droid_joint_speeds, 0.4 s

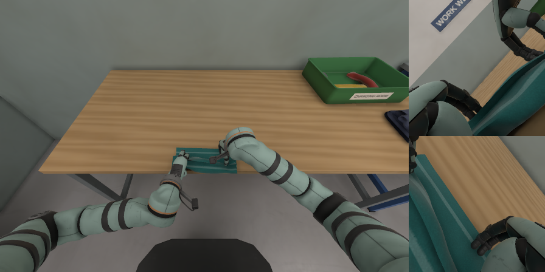R joints 40 26 -40 114 61 -119 89, 453 -74 24, -14 -2 -99, 98 15 -14, 40, tips 13 13 105, 17 65 105, 3 66 105. L joints 32 37 -66 127 -4 -95 106, 426 70 30, 54 -7 -84, -83 11 -55, 33, tips 13 -16 104, 18 -61 105, 3 -61 105. Torso joints 224. Base. Head 0 43. Camera 152 0 541, 62 0 -78, 0 -100 0

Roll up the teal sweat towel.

[0.00, 0.00, 0.00, 0.00, 0.00, 0.00, 0.00, 0.50, 0.000, 0.000, 0.000, 0.000, 0.000, 0.000, 0.000, 0.000, 0.000, -0.03, 0.01, -0.02, 0.01, -0.05, 0.02, 0.03, 0.76, 0.000, -0.011, 0.000, 0.000, 0.018, 0.000, 0.000, 0.013, 0.000, 0.000, 0.000, 0.000, 0.000, 0.00, 0.00]
